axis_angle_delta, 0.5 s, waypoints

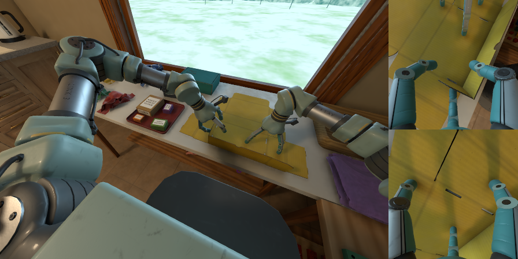R 574 -130 15, 0 0 -100, -100 2 0, 142, tips 0 -82 146, 71 41 147, -70 41 147. L 505 89 90, 25 -52 -82, -60 -75 29, 72, tips 0 43 146, 38 -22 146, -39 -23 146. Base. Head 23 49. Camera 96 32 522, 61 26 -75, 39 -92 0

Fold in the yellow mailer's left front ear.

right position: -0.2 -0.1 -1.0; rotation: -0.57 -0.28 0.77 0.4; gripper: 13.3; thumb: 0.0 0.2 0.1; index: -0.3 -0.2 0.1; middle: 0.2 0.1 0.0
left position: -2.6 -5.4 -0.3; rotation: -0.64 -0.62 0.45 0.2; gripper: 7.0; thumb: 0.0 0.0 0.0; index: 0.0 0.0 0.0; middle: 0.3 0.3 0.0
base: 0.0 0.0 0.0
head: -0.1 0.0
